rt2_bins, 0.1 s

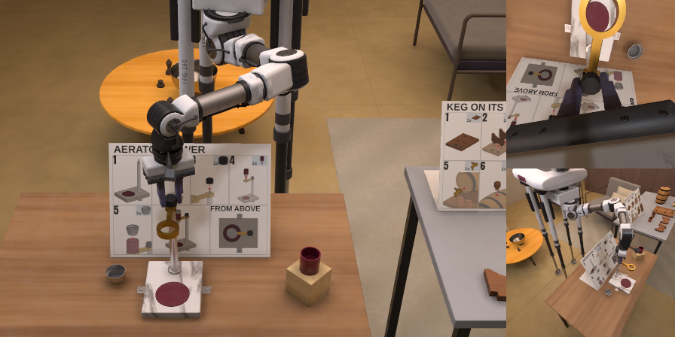R 797 -29 252, 0 0 -100, 52 -85 0, 28. Base. Camera 2090 357 1314, -80 -12 -59, -16 99 2

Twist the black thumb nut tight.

0 128 128 128 128 130 87 254 128 128 128
